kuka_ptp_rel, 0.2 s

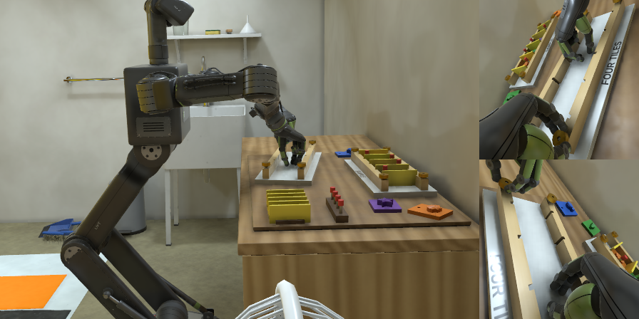R joints 97 23 -110 113 52 -54 73, 442 25 45, 0 1 -100, 83 56 1, 14, tips 15 33 125, 24 62 126, 6 62 125, -10 41 66, -22 39 60. L joints 81 75 -86 118 90 -50 -8, 426 246 79, 1 0 -100, -65 76 0, 15, tips 15 -33 123, 23 -60 124, 5 -65 125, -10 -40 60, -21 -40 54. Torso joints 406. Base. Camera 310 -1806 445, -2 98 -21, 100 2 -3

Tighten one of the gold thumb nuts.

R: GRIP(18.1)
R: SET_thumb({thumb_x 0.2, thumb_y -0.9, thumb_z 0.0})
L: GRIP(0.0)
L: SET_thumb({thumb_x -0.4, thumb_y 1.0, thumb_z 1.4})
L: SET_index({index_x 0.7, index_y -0.2, index_z 1.3})
L: SET_middle({middle_x -0.2, middle_y 0.5, middle_z 0.5})
L: SET_ring({ring_x 0.1, ring_y -0.8, ring_z -1.6})
L: SET_little({little_x -0.4, little_y -0.9, little_z -1.2})
